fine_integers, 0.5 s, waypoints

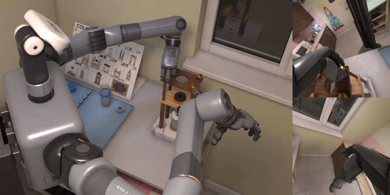R 542 -223 1396, 0 0 -100, 100 0 0, 96, tips 17 -13 122, 29 106 123, 6 107 125, -18 107 121. L 596 307 1157, -1 0 -100, 50 87 -1, 17, tips 16 -29 123, 25 -62 125, 6 -62 125, -14 -43 56. Base. Camera -14 -780 2315, 30 62 -72, 91 -40 3
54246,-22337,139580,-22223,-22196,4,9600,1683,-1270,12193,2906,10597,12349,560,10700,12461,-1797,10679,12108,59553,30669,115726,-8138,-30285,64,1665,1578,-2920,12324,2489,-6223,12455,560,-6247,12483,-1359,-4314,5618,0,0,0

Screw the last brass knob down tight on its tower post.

54192,-22344,139599,-22224,-22192,2,9600,1682,-1267,12195,2905,10594,12350,560,10697,12462,-1797,10677,12109,59538,30718,115789,-8107,-30311,75,3323,1660,-2154,12343,2603,-7024,12467,560,-7205,12496,-1358,-4204,6133,4,38,1
